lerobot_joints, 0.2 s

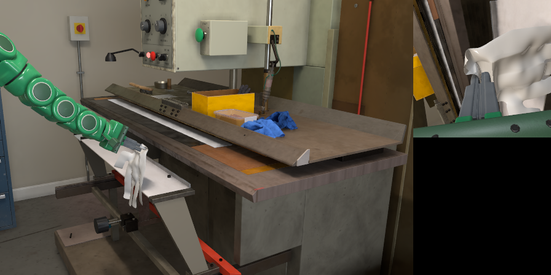R joints -11 14 -24 25 41 -6 -79, 811 299 903, 86 8 -51, -50 -5 -86, 2. Camera 306 -976 1295, 51 82 -25, 85 -52 1
{"j1.pos": -10.9, "j2.pos": 14.0, "j3.pos": -24.0, "j4.pos": 24.9, "j5.pos": 41.3, "j6.pos": -6.0, "j7.pos": -78.9, "grip.pos": 2}

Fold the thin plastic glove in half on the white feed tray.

{"j1.pos": -6.0, "j2.pos": 14.4, "j3.pos": -26.2, "j4.pos": 23.2, "j5.pos": 46.1, "j6.pos": -4.9, "j7.pos": -83.2, "grip.pos": 5}
